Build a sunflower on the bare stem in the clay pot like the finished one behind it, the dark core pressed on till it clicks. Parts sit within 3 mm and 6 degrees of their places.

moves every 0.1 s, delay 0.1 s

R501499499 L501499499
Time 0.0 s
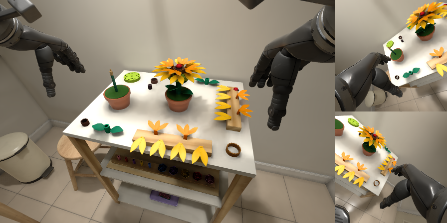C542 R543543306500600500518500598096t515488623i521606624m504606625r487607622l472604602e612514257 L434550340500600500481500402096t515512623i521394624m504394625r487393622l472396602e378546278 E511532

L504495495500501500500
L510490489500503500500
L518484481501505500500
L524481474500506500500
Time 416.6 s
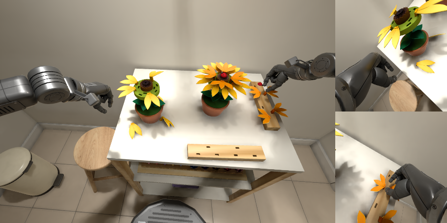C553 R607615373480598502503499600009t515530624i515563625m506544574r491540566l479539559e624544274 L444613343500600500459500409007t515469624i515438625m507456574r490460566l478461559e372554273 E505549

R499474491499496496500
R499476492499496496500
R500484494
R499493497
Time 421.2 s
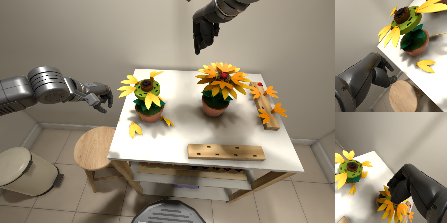C553 R521562354498600498472501596000t521544580i518548625m506543574r490540566l478539560e593503285 L444613343500600500459500409007t515469624i515438625m507456574r490460566l478461559e372554273 E505549

R447519508501496499500e453507524
R451522510501496499500e456511522
R460524510501497500500e462514519
R469525509501498500500e468515515
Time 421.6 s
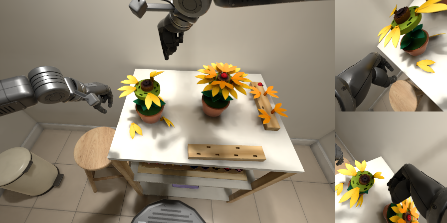C553 R499570358500600499466501594000t521544580i518548625m506543574r490540566l478539560e574505295 L445613343500600500459500409007t515469624i515438625m507456574r490460566l478461559e373554273 E505549

R480524507501499500500e478514511
R487521505501499500500e483512509
R493516503
R496513501
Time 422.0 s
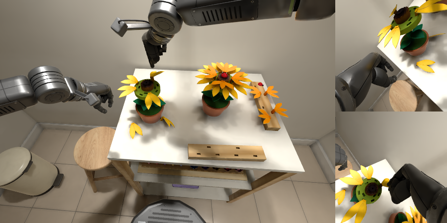C553 R489580361500600500464500593000t521544580i518548625m506543574r490540566l478539560e564510300 L445613343500600500459500409007t515469624i515438625m507456574r490460566l478461559e373554273 E505549

R498507500
hold
hold
hold
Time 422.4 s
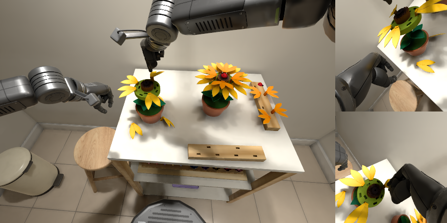C553 R487584362500600500464500593000t521544580i518548625m506543574r490540566l478539560e562512301 L445613343500600500459500409007t515469624i515438625m507456574r490460566l478461559e373554273 E505549

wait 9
R502499499
hold
R502499499
hold
hold
hold
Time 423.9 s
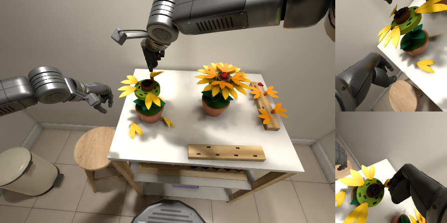C553 R488584362500600500464500593000t521544580i518548625m506543574r490540566l478539560e563512301 L445613343500600500459500409007t515469624i515438625m507456574r490460566l478461559e373554273 E505549

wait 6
R501505499e501508504
R502510500e504515507
R502512500
R502508500
R501505499
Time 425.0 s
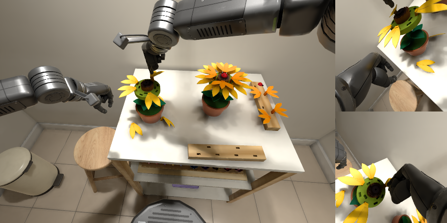C553 R488587362500600500464500593000t521544580i518548625m506543574r490540566l478539560e564516303 L445613343500600500459500409007t515469624i515438625m507456574r490460566l478461559e373554273 E505549

R500503498
R501501497
R502501497
R503500497
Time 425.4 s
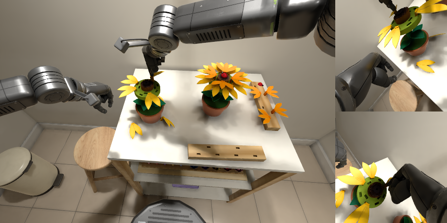C553 R488589362500600500464500593000t521544580i518548625m506543574r490540566l478539560e564517303 L445613343500600500459500409007t515469624i515438625m507456574r490460566l478461559e373554273 E505549

R502500498
R501500498
R501500498
hold
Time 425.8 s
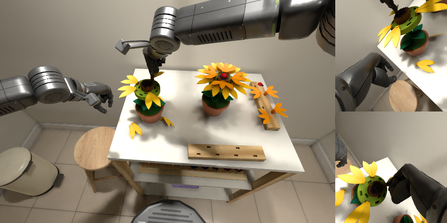C553 R488589362500600500464500593000t521544580i518548625m506543574r490540566l478539560e564517303 L445613343500600500459500409007t515469624i515438625m507456574r490460566l478461559e373554273 E505549

R502500498
hold
R501500498
R501500498
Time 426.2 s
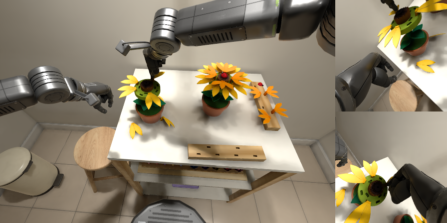C553 R488590361500600500464500593000t521544580i518548625m506543574r490540566l478539560e565517303 L445613343500600500459500409007t515469624i515438625m507456574r490460566l478461559e373554273 E505549

hold
R501500498
hold
hold
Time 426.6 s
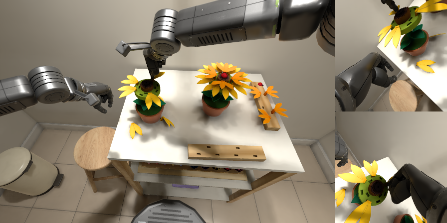C553 R488590361500600500464500593000t521544580i518548625m506543574r490540566l478539560e565517303 L445613343500600500459500409007t515469624i515438625m507456574r490460566l478461559e373554273 E505549

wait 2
R501497499
R501494499
R502490499
R501487499
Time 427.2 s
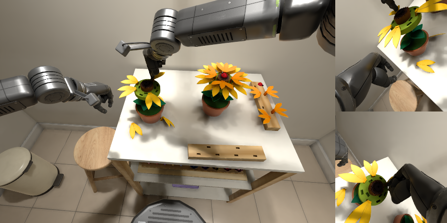C553 R488590361500600500464500593000t521544580i518548625m506543574r490540566l478539560e565517303 L445613343500600500459500409007t515469624i515438625m507456574r490460566l478461559e373554273 E505549

R501485499
R501483499
R502483499
R501488499
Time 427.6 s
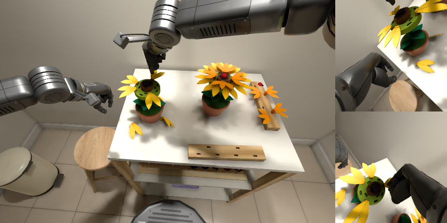C553 R489584361500600500464500593000t521544580i518548625m506543574r490540566l478539560e566515302 L445613343500600500459500409007t515469624i515438625m507456574r490460566l478461559e373554273 E505549

hold
hold
hold
hold
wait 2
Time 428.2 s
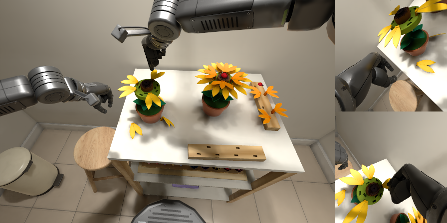C553 R489582361500600500464500593000t521544580i518548625m506543574r490540566l478539560e566514301 L445613343500600500459500409007t515469624i515438625m507456574r490460566l478461559e373554273 E505549

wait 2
R509497488498504502500e507490494
R518495476497508503500
R527496464496512505500
R531502457495514506500
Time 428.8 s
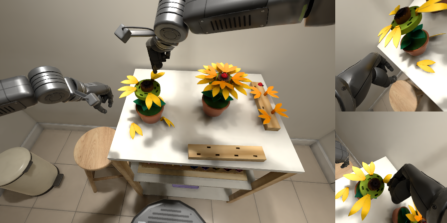C553 R493581355497600498471502596000t521544580i518548625m506543574r490540566l478539560e569511299 L445613343500600500459500409007t515469624i515438625m507456574r490460566l478461559e373554273 E505549

R533509454494516507500
R531515455494516507500e529492485
R529523457495516507500e524497489
R525531461495516507500e520505495
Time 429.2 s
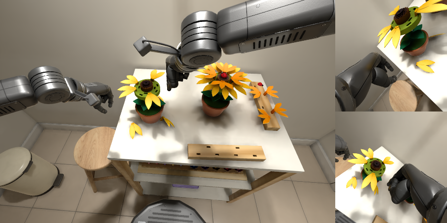C553 R505585337486599492492507599000t521544580i518548625m506543574r490540566l478539560e582506293 L445613343500600500459500409007t515469624i515438625m507456574r490460566l478461559e372554273 E505549

R519540471496517508500e513518506
R512549482496517508500e505530516
R502550497497517508500e496536522
R494546509497515508500e488539523
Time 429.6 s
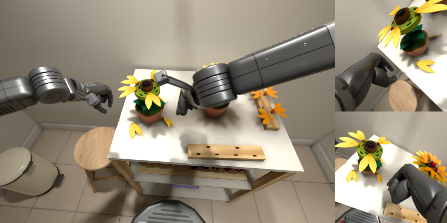C553 R511603327473596492514512598000t521544580i518548625m506543574r490540566l478539560e588513295 L445613343500600500459500409007t515469624i515438625m507456574r490460566l478461559e372554274 E505549

R491537515498513507500e487534519
R492528516499510505500
R493522514500507503500
R494517512500505502500
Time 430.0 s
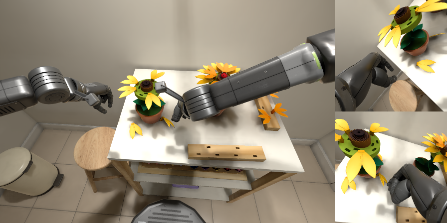C553 R507617333464593494529517594000t521544580i518548625m506543574r490540566l478539560e584526302 L445613343500600500459500409007t515469624i515438625m507456574r490460566l478461559e372554273 E505549

R495513509
R496510507
R498506504
hold
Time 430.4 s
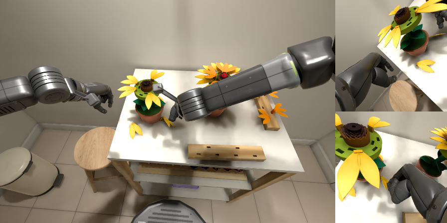C553 R504623337463593495532517593000t521544580i518548625m506543574r490540566l478539560e581532305 L445613343500600500459500409007t515469624i515438625m507456574r490460566l478461559e372554273 E505549

hold
hold
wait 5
R500503503
R500508506e496504502
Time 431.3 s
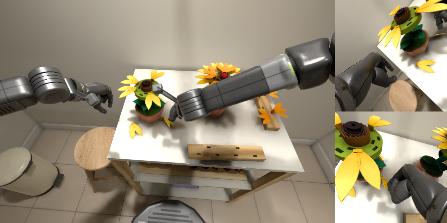C553 R504623337463593496532517593000t521544580i518548625m506543574r490540566l478539560e580533305 L445613343500600500459500409007t515469624i515438625m507456574r490460566l478461559e372554273 E505549

R499512508
R498511507
R498510503
R497505499e502512502
